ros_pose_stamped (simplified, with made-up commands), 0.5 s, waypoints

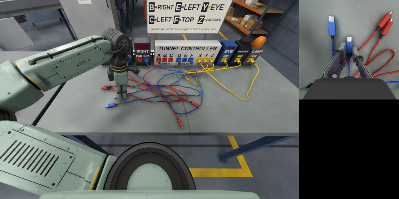R 590 141 22, -5 13 -99, 93 36 0, 16. Base. Head 0 52. Camera 231 0 429, 62 0 -78, 0 -100 0
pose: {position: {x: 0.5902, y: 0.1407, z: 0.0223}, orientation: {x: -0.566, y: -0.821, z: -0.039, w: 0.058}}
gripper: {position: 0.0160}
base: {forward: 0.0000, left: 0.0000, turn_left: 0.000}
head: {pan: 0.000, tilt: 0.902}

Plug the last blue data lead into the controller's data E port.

pose: {position: {x: 0.5933, y: 0.1337, z: 0.1140}, orientation: {x: -0.627, y: -0.776, z: -0.044, w: 0.053}}
gripper: {position: 0.0000}
base: {forward: 0.0002, left: 0.0000, turn_left: 0.000}
